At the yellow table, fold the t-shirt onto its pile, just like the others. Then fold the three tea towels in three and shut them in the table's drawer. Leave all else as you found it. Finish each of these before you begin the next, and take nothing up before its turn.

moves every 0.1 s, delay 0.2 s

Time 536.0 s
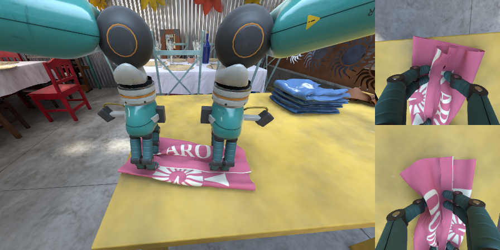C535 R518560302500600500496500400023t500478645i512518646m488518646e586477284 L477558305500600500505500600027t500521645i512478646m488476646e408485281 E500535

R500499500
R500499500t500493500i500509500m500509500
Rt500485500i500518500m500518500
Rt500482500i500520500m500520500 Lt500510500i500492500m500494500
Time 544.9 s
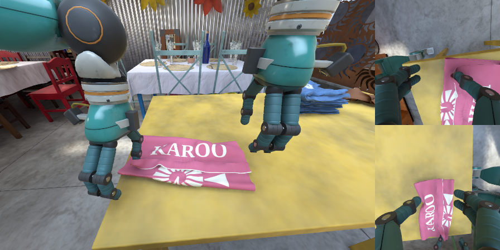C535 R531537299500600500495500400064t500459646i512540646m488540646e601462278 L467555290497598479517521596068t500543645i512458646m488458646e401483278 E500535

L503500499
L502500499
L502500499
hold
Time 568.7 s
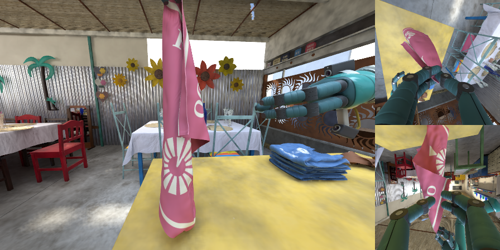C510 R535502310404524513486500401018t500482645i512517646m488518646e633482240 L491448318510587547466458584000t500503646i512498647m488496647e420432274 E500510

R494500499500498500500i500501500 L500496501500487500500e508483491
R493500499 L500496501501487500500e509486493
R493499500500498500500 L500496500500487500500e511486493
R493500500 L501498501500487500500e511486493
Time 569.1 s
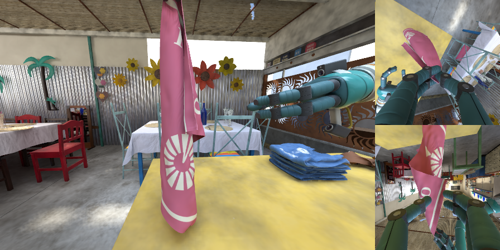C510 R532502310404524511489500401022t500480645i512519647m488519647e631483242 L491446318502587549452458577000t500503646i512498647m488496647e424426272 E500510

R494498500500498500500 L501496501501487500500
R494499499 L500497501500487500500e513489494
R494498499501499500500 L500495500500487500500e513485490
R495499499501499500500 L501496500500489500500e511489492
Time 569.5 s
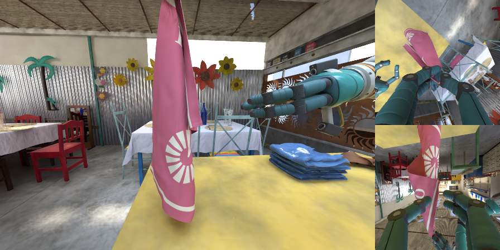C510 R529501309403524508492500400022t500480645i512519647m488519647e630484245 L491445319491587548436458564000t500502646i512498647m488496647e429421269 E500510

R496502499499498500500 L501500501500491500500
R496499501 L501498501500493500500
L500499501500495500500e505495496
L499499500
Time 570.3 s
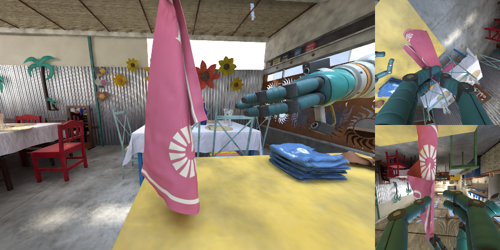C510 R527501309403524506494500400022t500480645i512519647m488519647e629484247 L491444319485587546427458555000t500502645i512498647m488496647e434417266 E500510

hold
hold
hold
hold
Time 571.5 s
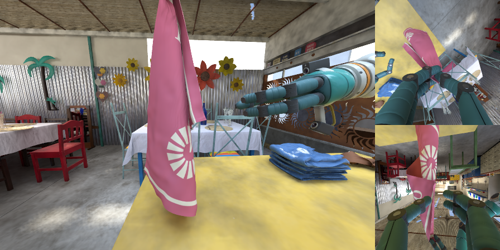C510 R527501309403524506494500400022t500480645i512519647m488519647e629484247 L491444319485587546427458555000t500502645i512498647m488496647e434417266 E500510

hold
hold
hold
hold
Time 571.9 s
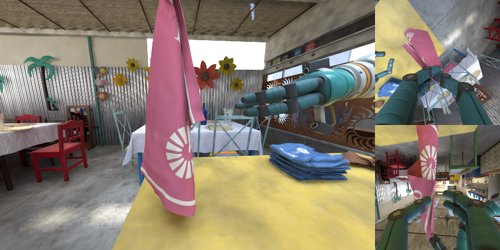C510 R527501309403524506494500400022t500480645i512519647m488519647e629484247 L491444319485587546427458555000t500502645i512498647m488496647e434417266 E500510

hold
hold
hold
hold
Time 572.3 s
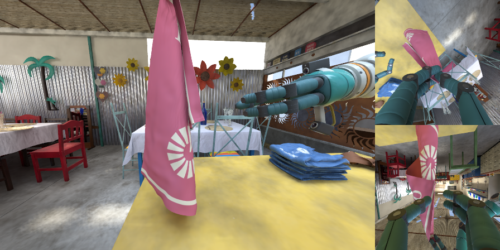C510 R527501309403524506494500400022t500480645i512519647m488519647e629484247 L491444319485587546428458555000t500502645i512498647m488496647e434417266 E500510

hold
hold
hold
L500500500
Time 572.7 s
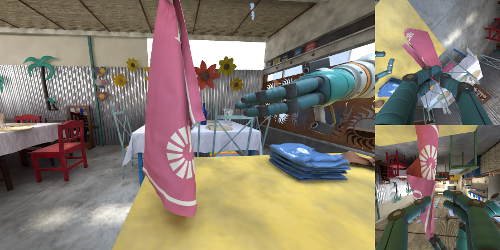C510 R527501309403524506494500400022t500480645i512519647m488519647e629484247 L491444319485587546428458555000t500502645i512498647m488496647e434417266 E500510

hold
hold
hold
hold
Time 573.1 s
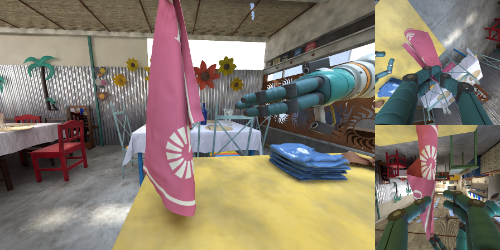C510 R527501309403524506494500400022t500480645i512519647m488519647e629484247 L491444319485587546427458555000t500502645i512498647m488496647e434417266 E500510

hold
hold
hold
hold
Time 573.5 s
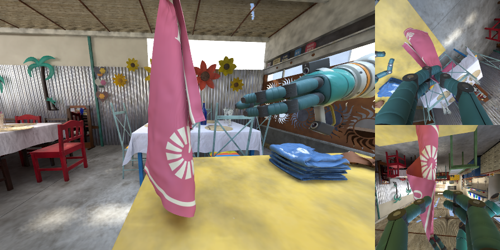C510 R527501309403524506494500400022t500480645i512519647m488519647e629484247 L491444319485587546428458555000t500502645i512498647m488496647e434417266 E500510

hold
hold
hold
hold
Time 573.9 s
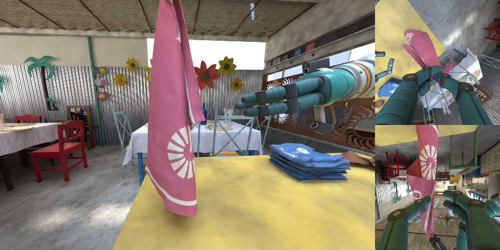C510 R527501309403524506494500400022t500480645i512519647m488519647e629484247 L491444319485587546428458555000t500502645i512498647m488496647e434417266 E500510

hold
hold
hold
hold
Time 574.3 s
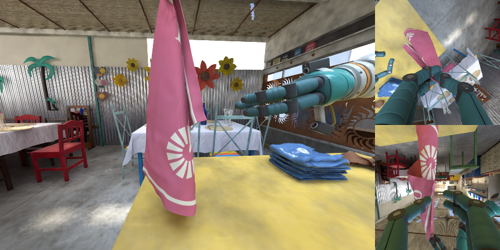C510 R527501309403524506494500400022t500480645i512519647m488519647e629484247 L491444319485587546427458555000t500502645i512498647m488496647e434417266 E500510

hold
hold
hold
hold
hold
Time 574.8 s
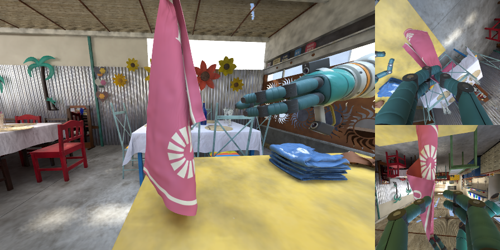C510 R527501309403524506494500400022t500480645i512519647m488519647e629484247 L491444319485587546427458555000t500502645i512498647m488496647e434417266 E500510

hold
hold
hold
hold
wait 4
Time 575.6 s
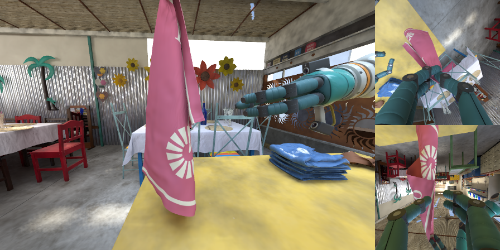C510 R527501309403524506494500400022t500480645i512519647m488519647e629484247 L491444319485587546427458555000t500502645i512498647m488496647e434417266 E500510

hold
hold
hold
hold
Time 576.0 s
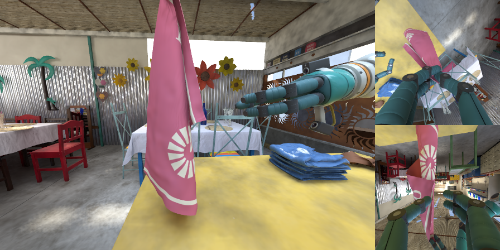C510 R527501309403524506494500400022t500480645i512519647m488519647e629484247 L491444319485587546427458555000t500502645i512498647m488496647e434417266 E500510

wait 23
R499500500
R497500501
R494501502
R492501503
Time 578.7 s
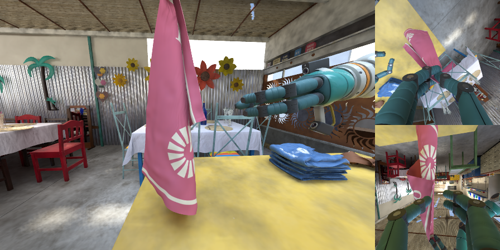C510 R526501309403524506494499400022t500480645i512519647m488519647e629484247 L491444319485587546427458555000t500502645i512498647m488496647e434417266 E500510

R490501503
R488502503
R487502503
R487502503
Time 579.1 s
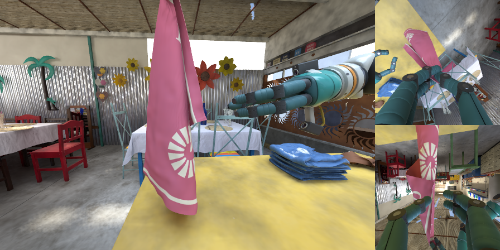C510 R521502311403524506494499400022t500480645i512519647m488519647e627485250 L491444319485587546427458555000t500502645i512498647m488496647e434417266 E500510

R487502502
R487502502
R487502502
R487502502
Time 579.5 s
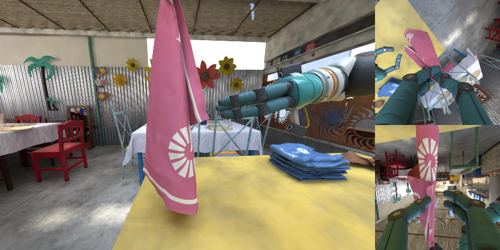C510 R516503312403524506494500400022t500480645i512519647m488519647e624486254 L491444319485587546427458555000t500502645i512498647m488496647e434417266 E500510

R487502501
R487503500
R487503500
R487503501
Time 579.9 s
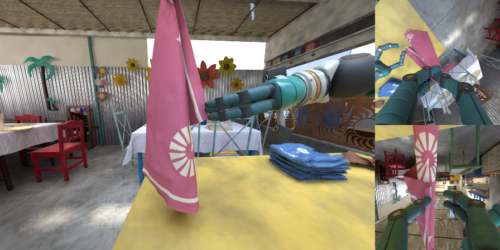C510 R510504312403524506494500400022t500480645i512519647m488519647e621487257 L491444319485587546427458555000t500501645i512498647m488496647e434417266 E500510

R489503501
R491503500
R494502499
R496501500
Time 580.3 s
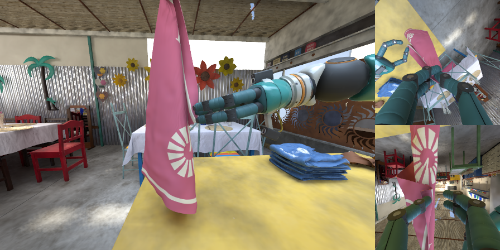C510 R506505312403524506494500400022t500480645i512519647m488519647e619488260 L491444319485587546427458555000t500501645i512498647m488496647e434417266 E500510

hold
R499500500
hold
hold
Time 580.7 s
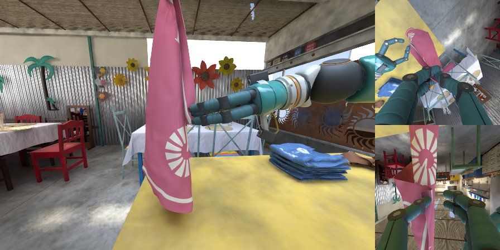C510 R504505312403525506494500400022t500480645i512519647m488519647e618488261 L491444319485587546427458555000t500501645i512498647m488496647e434417266 E500510

hold
hold
hold
hold
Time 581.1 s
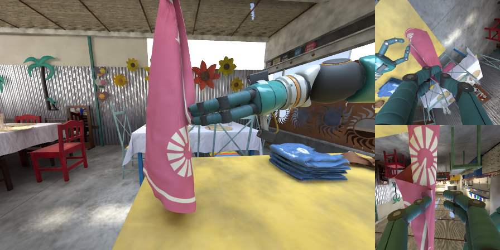C510 R505505312403525506494500400022t500480645i512519647m488519647e618488261 L491444319485587546427458555000t500501645i512498647m488496647e434417266 E500510

hold
hold
hold
hold
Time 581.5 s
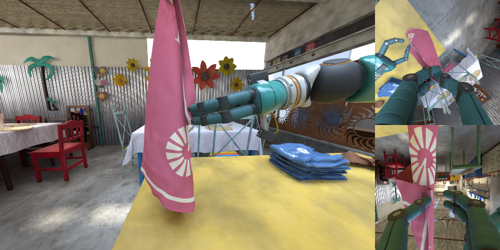C510 R505505312403525506494500400022t500480645i512519647m488519647e618488261 L491444319485587546427458555000t500501645i512498647m488496647e434417266 E500510

hold
hold
hold
hold
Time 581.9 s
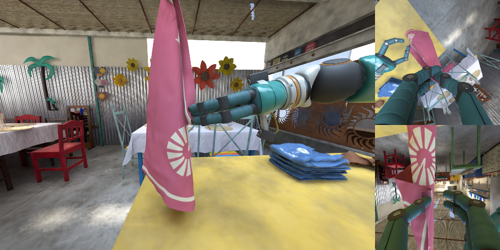C510 R505505312403525506494500400022t500480645i512519647m488519647e618488261 L491444319485587546427458555000t500501645i512498647m488496647e434417266 E500510

hold
hold
hold
hold
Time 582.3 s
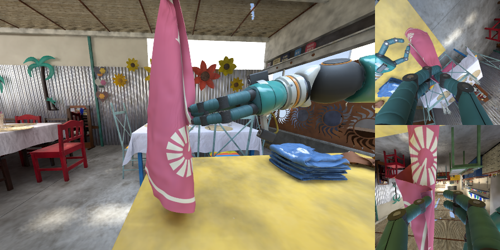C510 R505505312403525506494500400022t500480645i512519647m488519647e618488261 L491444319485587546428458555000t500501645i512498647m488496647e434417266 E500510

hold
hold
hold
hold
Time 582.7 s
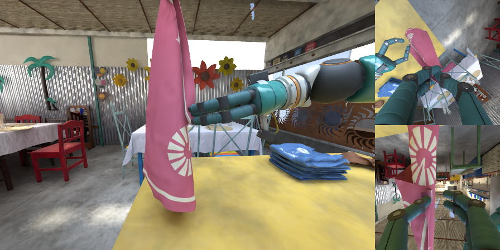C510 R505505312403525506494500400022t500480645i512519647m488519647e618488261 L491444319485587546428458555000t500501645i512498647m488496647e434417266 E500510

hold
hold
hold
hold
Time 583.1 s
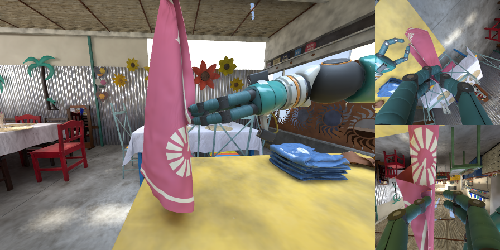C510 R505505312403525506494500400022t500480645i512519647m488519647e618488261 L491444319485587546428458555000t500501645i512498647m488496647e434417266 E500510

hold
hold
hold
hold
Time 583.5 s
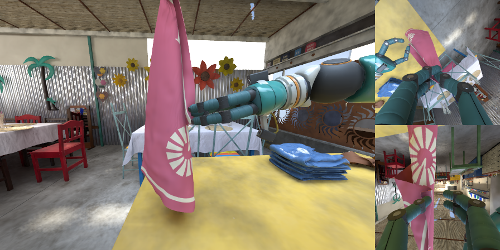C510 R505505312403525506494500400022t500480645i512519647m488519647e618488261 L491444319485587546428458555000t500501645i512498647m488496647e434417266 E500510

hold
hold
hold
hold
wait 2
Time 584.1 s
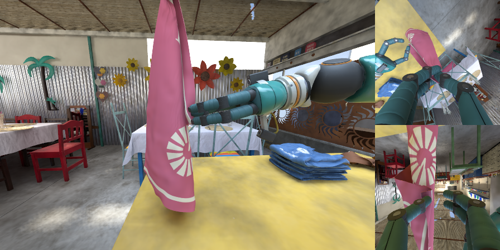C510 R505505312403525506494500400022t500480645i512519647m488519647e618488261 L491444319485587546428458555000t500501645i512498647m488496647e434417266 E500510

hold
hold
hold
hold
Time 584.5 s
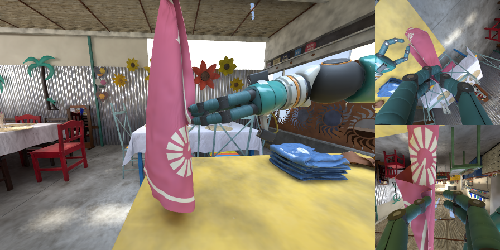C510 R505505312403525506494500400022t500480645i512519647m488519647e618488261 L491444319485587546428458555000t500501645i512498647m488496647e434417266 E500510

hold
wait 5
R502500500t500493500i500507500m500507500
R503499499
R505499499
